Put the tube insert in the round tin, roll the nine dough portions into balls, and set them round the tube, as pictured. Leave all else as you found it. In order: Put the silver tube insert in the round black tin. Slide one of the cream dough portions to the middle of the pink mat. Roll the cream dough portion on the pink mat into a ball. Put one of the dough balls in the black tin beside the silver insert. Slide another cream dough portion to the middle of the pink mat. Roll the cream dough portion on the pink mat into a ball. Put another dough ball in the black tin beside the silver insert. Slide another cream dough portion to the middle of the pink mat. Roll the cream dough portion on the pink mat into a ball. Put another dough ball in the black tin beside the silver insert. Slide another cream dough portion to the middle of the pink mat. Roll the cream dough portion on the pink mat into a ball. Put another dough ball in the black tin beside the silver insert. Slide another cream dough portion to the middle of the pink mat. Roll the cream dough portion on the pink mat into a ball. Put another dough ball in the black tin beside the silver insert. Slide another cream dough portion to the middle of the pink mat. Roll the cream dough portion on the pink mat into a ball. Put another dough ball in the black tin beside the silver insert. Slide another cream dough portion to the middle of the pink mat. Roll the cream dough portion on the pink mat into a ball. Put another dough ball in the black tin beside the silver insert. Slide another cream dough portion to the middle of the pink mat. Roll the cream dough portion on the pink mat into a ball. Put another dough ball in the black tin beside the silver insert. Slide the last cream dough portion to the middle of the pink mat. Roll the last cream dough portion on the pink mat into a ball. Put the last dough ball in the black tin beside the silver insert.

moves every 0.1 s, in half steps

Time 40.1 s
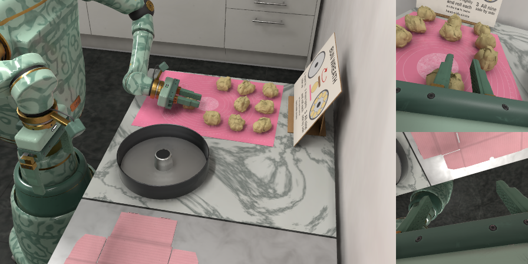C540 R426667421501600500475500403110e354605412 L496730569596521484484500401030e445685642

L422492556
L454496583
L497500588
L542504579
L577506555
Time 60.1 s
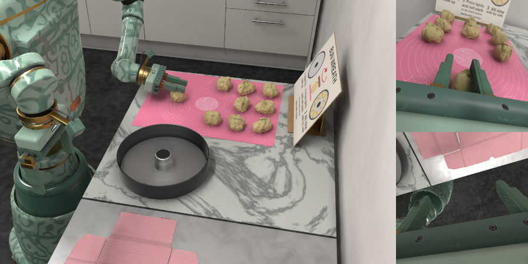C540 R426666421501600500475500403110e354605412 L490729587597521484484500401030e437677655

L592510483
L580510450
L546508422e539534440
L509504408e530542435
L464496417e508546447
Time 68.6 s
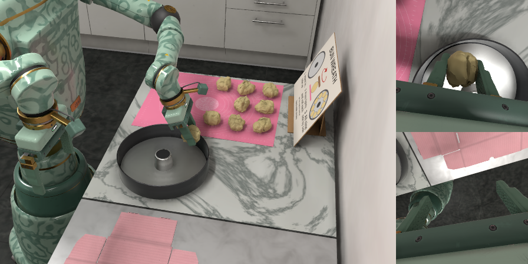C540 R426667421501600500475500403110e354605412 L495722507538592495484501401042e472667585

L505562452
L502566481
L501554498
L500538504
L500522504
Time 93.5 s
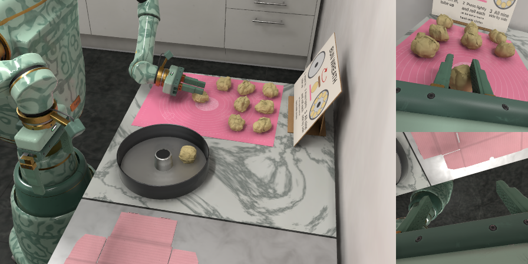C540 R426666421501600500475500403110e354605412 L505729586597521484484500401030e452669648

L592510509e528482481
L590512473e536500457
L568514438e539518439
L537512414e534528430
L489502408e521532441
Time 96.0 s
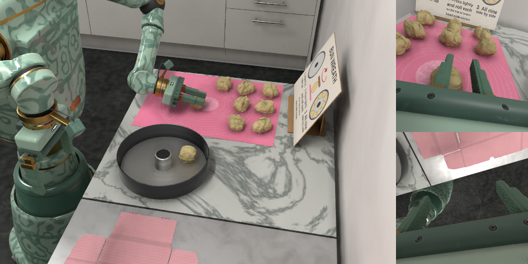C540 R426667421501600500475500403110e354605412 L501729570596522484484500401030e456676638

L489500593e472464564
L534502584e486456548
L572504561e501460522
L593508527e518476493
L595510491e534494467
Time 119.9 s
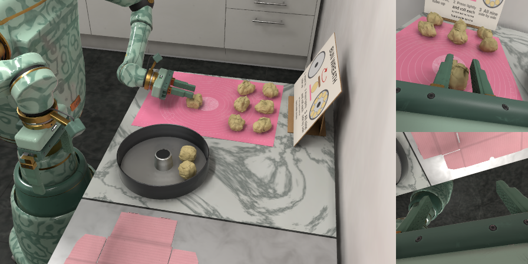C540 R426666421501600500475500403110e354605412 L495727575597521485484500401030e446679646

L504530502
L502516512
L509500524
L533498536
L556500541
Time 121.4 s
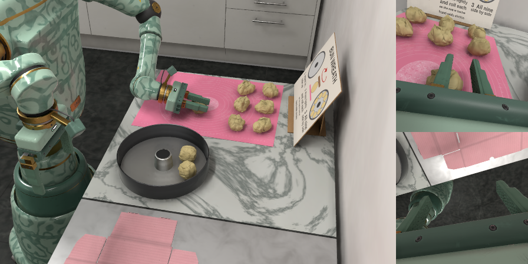C540 R426667421501600500475500403110e354605412 L504730563596521485484500401030e452683635

L436494568
L473500589
L521504587
L560506569
L586508537e523468503
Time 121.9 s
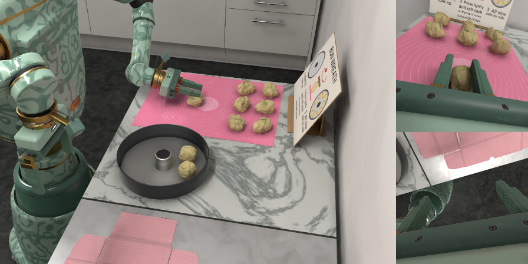C540 R426666421501600500475500403110e354605412 L502730583597521484484499401030e446675649

L595510501e537486474
L586512463
L566510432
L524504414
L483498408
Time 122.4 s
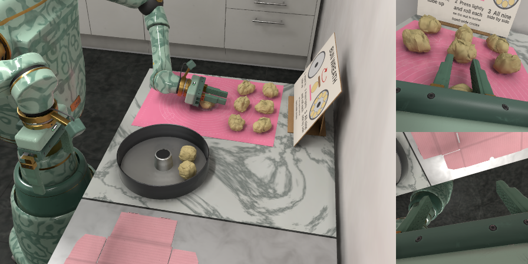C540 R426666421501600500475500403110e354605412 L521732572597521485484500401030e455677637

L440494427e499534461
L413490454e485530485
L402490495e470524515
L405492529e462514538
L429498563e462492558
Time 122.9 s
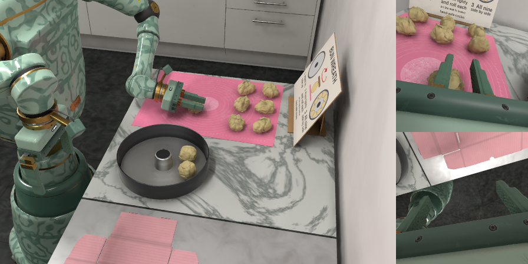C540 R426667421501600500475500403110e354605412 L500730564596522485484500401030e451684636

L461504586e468472565
L505502585
L542498570
L548500546
L537500525
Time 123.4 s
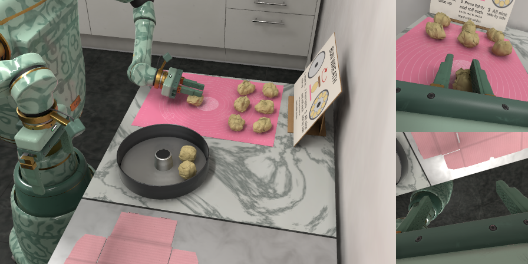C540 R426666421501600500475500403110e354605412 L502729582597521484484500401030e447675649

L520480509
L503462499
L477468477
L458486456
L448498448e504538469
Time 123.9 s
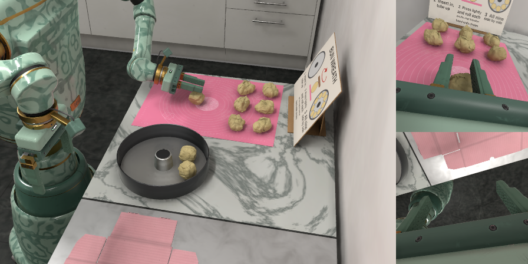C540 R426666421501600500475500403110e354605412 L500724579596521484484500401030e447675649

L450500450e503538468
L468498469
hold
L498500499
hold
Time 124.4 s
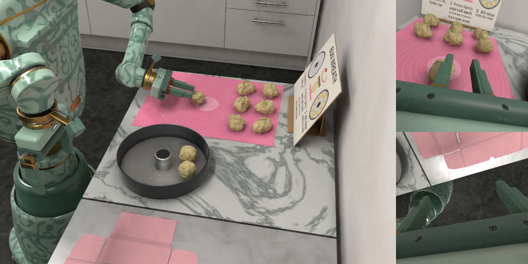C540 R426666421501600500475500403110e354605412 L493724572597521485484500401030e447680645

L506500502
L533506510
L563514516
L576518520
L570518519
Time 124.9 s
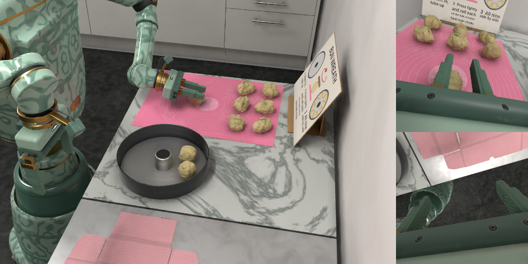C540 R426666421501600500475500403110e354605412 L505727575597521485484500401030e450677644

L541526511
L511534500e507510483
L491520481e507514479
L480498461
L451492453
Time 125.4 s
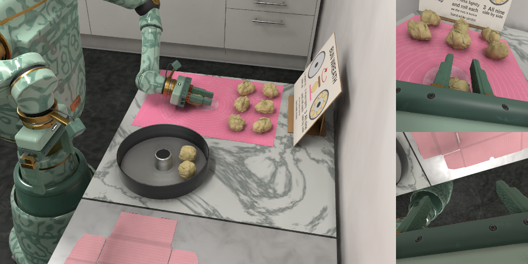C540 R426666421501600500475500403110e354605412 L509732573597521484484500401030e452679640

L422492458
L404490490
L403490524e463512530
L424498561
L457504586
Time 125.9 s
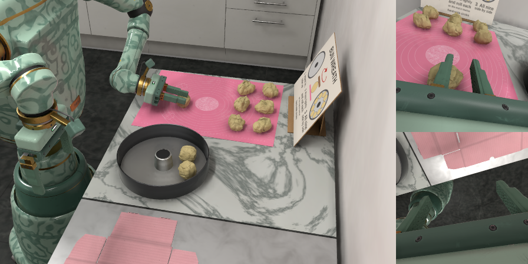C540 R426667421501600500475500403110e354605412 L487729573597521484484500401030e444683645

L503502590
L545500582
L579504554
L596508519e529474493
L592510478e543498466
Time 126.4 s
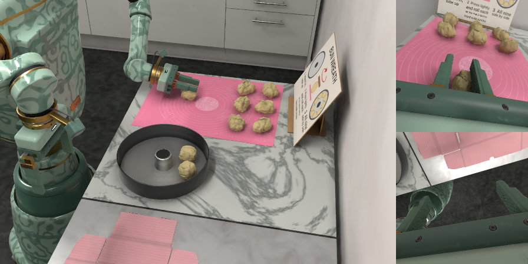C540 R426666421501600500475500403110e354605412 L500730589597521484484499401030e444672653

L577510446
L541506420
L503502408
L458498419
L423492441e490538472
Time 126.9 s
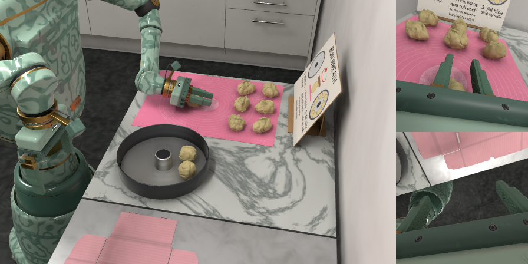C540 R426667421501600500475500403110e354605412 L507731570597521485484500401030e451681639

L405490479e475528498
L400490514e464518524
L418494554e460496548
L444498580
L487500590
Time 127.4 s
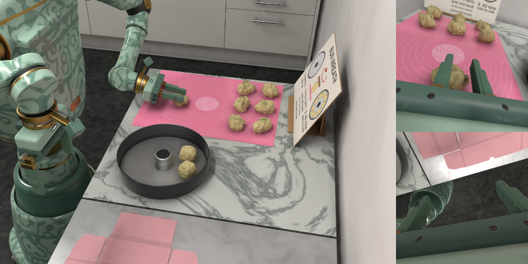C540 R426666421501600500475500403110e354605412 L485729576596521484484500401030e443682647

L530500587
L569504562
L592508533
L593510492e537492474
L582510457e546510452
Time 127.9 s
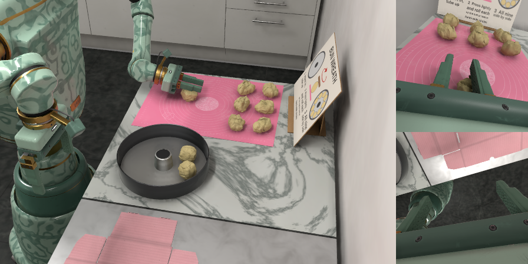C540 R426666421501600500475500403110e354605412 L503730588597521484484499401030e445672652

L550510428
L516508418
L491502435
L482492460
L486474481
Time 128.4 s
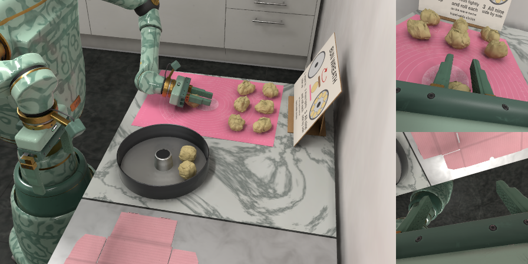C540 R426667421501600500475500403110e354605412 L508731572597521485484500401030e451679640

L490460493
L466466494
L435482490e485512504
L418490489e480522500
L422492489
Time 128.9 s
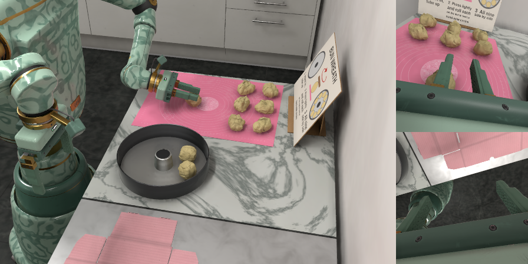C540 R426666421501600500475500403110e354605412 L495725569596522485484500401030e448681642

L453496493
L484498497
hold
hold
L519504528
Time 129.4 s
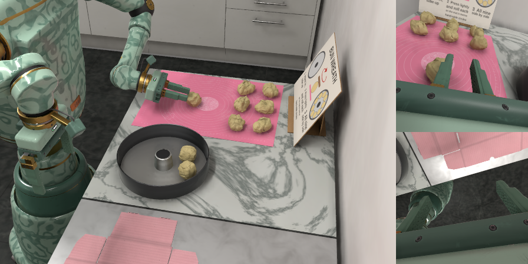C540 R426666421501600500475500403110e354605412 L490724568597521485484500401030e446683642

L534512552
L526524541
L509532519
L507518520
L518500538
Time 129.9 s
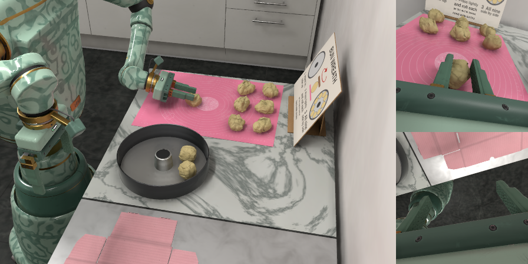C540 R426667421501600500475500403110e354605412 L495729577597521484484500401030e445679647

L549500549e510462522
L578506542
L593510511
L592512478
L571514441
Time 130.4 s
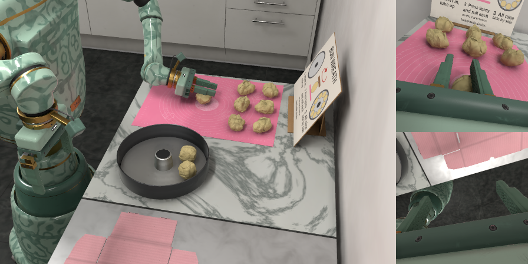C540 R426666421501600500475500403110e354605412 L515730583597520484484499401030e451673646

L541514415
L494502408e523532436
L450492418e507532453
L419488446e488532482
L402490480e472530505
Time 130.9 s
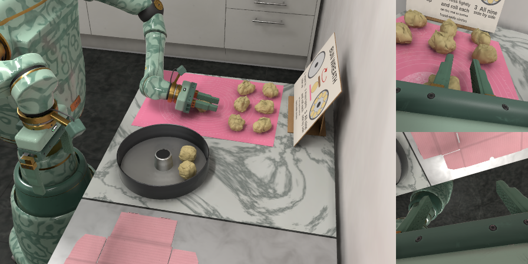C540 R426667421501600500475500403110e354605412 L511730563596521485484500401030e455682633

L403490519e462516532
L414492553e460498553
L451496579e466476564
L491500592e476458566
L534504582e492452549
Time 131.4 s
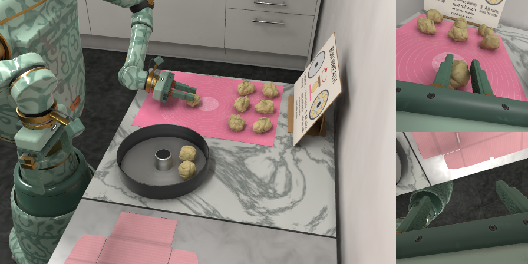C540 R426666421501600500475500403110e354605412 L495729578596521484484500401030e446678647

L570506560
L592508524
L596510489
L580512451
L552510424
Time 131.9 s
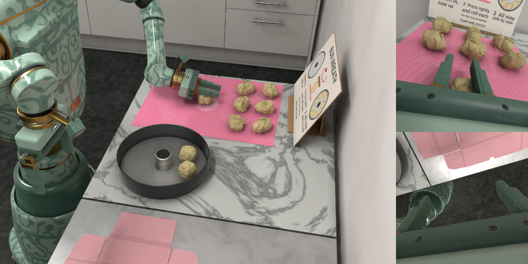C540 R426666421501600500475500403110e354605412 L517731580597521484484499401030e452674644

L511502409e530530435
L469496410e515532444
L430492435e494534469
L405490468e476532496
L399490507e466522524
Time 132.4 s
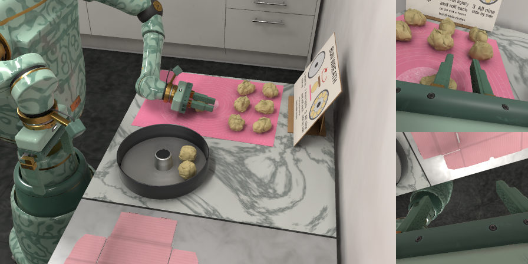C540 R426667421501600500475500403110e354605412 L508730562596521485484500401030e454683634

L410492542e461506546
L441496573e463484560
L476500587e472464566
L517504581e486456553
L551502563
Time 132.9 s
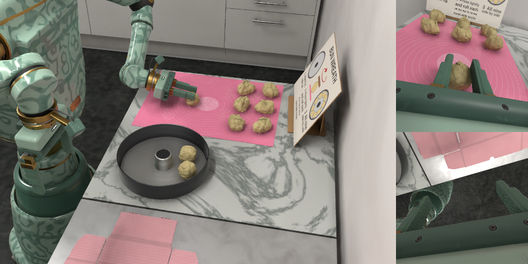C540 R426666421501600500475500403110e354605412 L497729579596521484484499401030e446677648

L555502539
L539500517
L520482504
L503466497
L477472477
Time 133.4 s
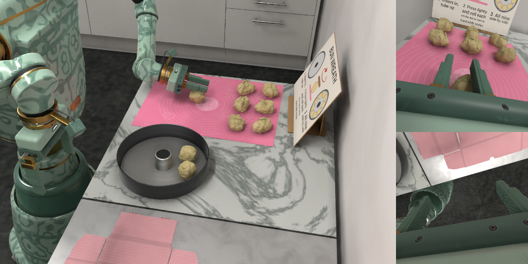C540 R426667421501600500475500403110e354605412 L506726584596521484484500401030e447672651

L453488458
L442496447e502538470
L446498449
L466498468
hold
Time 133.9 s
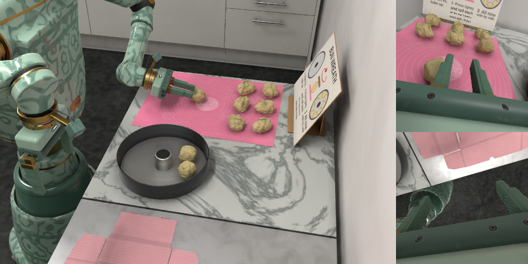C540 R426667421501600500475500403110e354605412 L493724573597521485484500401030e447679645

L498500499
hold
L502500505
L518504534
L534510558
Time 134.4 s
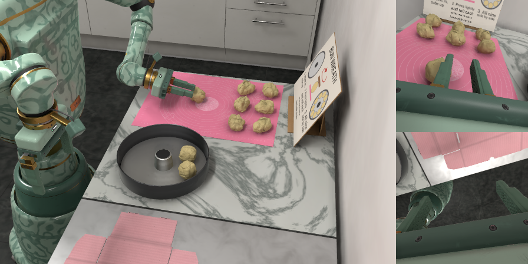C540 R426667421501600500475500403110e354605412 L494724574597521484484500401030e446678647

L526522546
L511530520
L508518523
L520502539
L549500547e507464518
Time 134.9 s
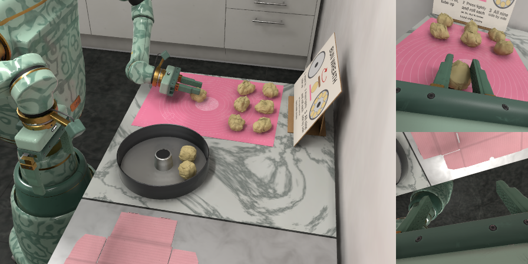C540 R426667421501600500475500403110e354605412 L501729586597521484484500401030e445673652

L576506541
L591508511
L593510477
L569514440
L540514417e541530430
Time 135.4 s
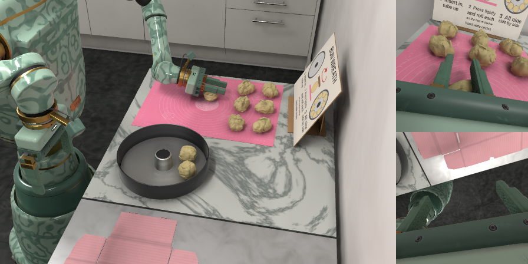C540 R426666421501600500475500403110e354605412 L523731584597521484484499401030e453672645

L495502411
L453492417
L419490446
L402490480
L404490522e466508533
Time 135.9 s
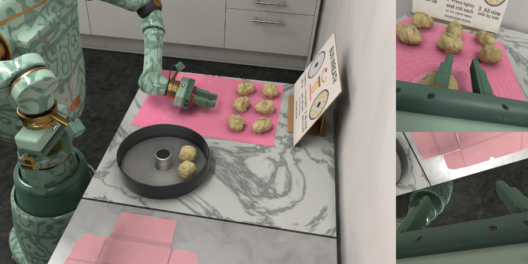C540 R426667421501600500475500403110e354605412 L510730568596522485484500401030e453680638

L416490553e465490552
L451494579
L491500592
L534504582
L570506560
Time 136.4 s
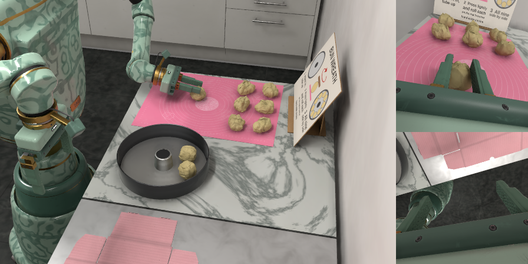C540 R426666421501600500475500403110e354605412 L502729587597521484484500401030e445672652

L592508524
L595510491e538498466
L581510452e547512446
L555510423e540526437
L510504411e528532440
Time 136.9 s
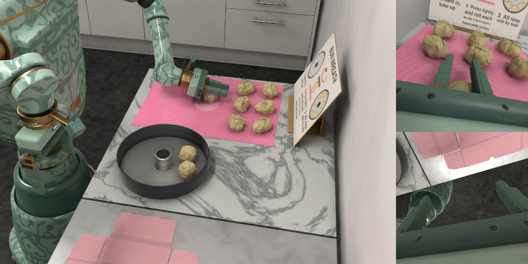C540 R426667421501600500475500403110e354605412 L524731582597521484484499401030e454673643

L468494412e514532452
L431492433
L408490465
L402490506
L410492542
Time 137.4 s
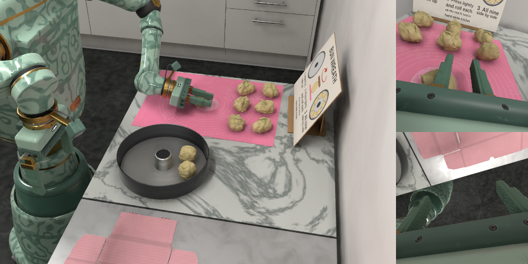C540 R426667421501600500475500403110e354605412 L509729568596522484484500401030e452680639

L436496573e464478559
L472500590
L520502587
L558504573
L586506539
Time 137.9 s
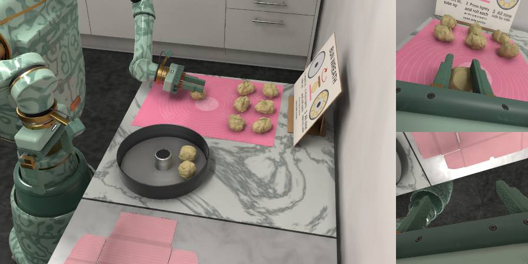C540 R426666421501600500475500403110e354605412 L505729589597521484484500401030e445671653

L596508504
L587508465e544508453
L567508435e548518438
L525504415
L484498410
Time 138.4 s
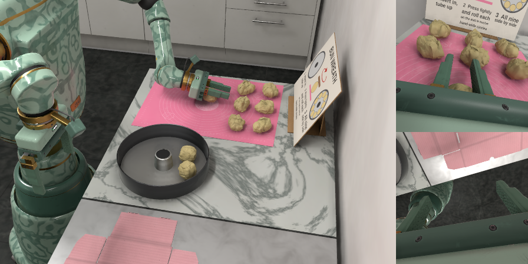C540 R426667421501600500475500403110e354605412 L524731579597521484484500401030e455674641

L447494432
L427492458
L434494482
L455494498
L477480503e498492510
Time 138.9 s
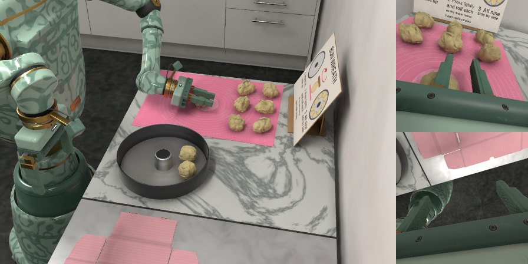C540 R426666421501600500475500403110e354605412 L509729568596521485484500401030e452680639

L484466502
L453472497
L420486494
L439494496
L477498499
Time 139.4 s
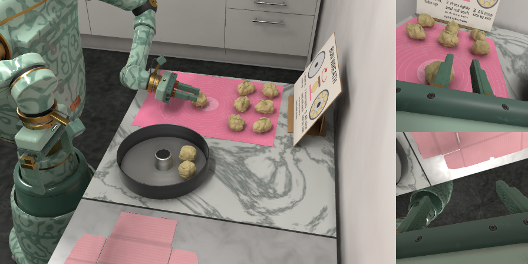C540 R426666421501600500475500403110e354605412 L497724568596521485484500401030e449681641

hold
hold
L530508511
L563514520
L576516526
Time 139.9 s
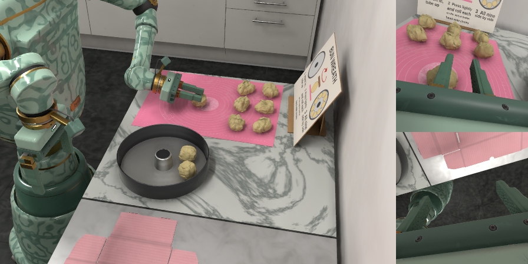C540 R426666421501600500475500403110e354605412 L503726570597521485484500401030e450679642

L568518525e520478498
L539526517
L510528502
L491516481
L478498460
